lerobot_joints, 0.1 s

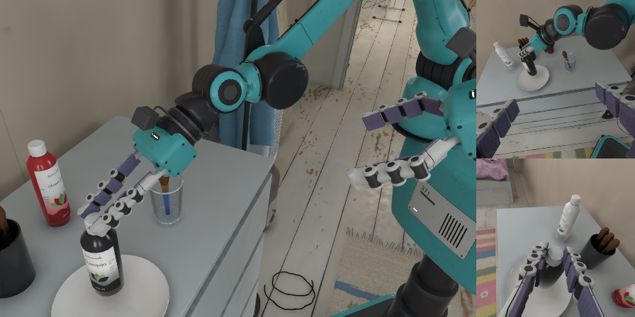R joints -8 41 130 15 34 161, 819 -38 1203, 80 26 -54, 31 -95 1, 26. L joints 12 -11 116 50 64 113, 502 94 1337, 57 -58 -58, -69 -72 4, 116. Torso joints 336. Camera 809 409 1618, -33 -73 -60, -92 38 5
{"right_j1.pos": -7.8, "right_j2.pos": 40.6, "right_j3.pos": 129.6, "right_j4.pos": 15.0, "right_j5.pos": 33.8, "right_j6.pos": 161.4, "right_grip.pos": 23, "left_j1.pos": 12.4, "left_j2.pos": -11.0, "left_j3.pos": 116.3, "left_j4.pos": 50.0, "left_j5.pos": 64.2, "left_j6.pos": 112.7, "left_grip.pos": 100, "t1.pos": 336.2}

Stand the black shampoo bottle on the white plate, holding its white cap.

{"right_j1.pos": -8.6, "right_j2.pos": 41.5, "right_j3.pos": 130.3, "right_j4.pos": 14.4, "right_j5.pos": 33.7, "right_j6.pos": 162.0, "right_grip.pos": 0, "left_j1.pos": 12.4, "left_j2.pos": -11.1, "left_j3.pos": 116.3, "left_j4.pos": 50.1, "left_j5.pos": 64.2, "left_j6.pos": 112.6, "left_grip.pos": 100, "t1.pos": 336.2}
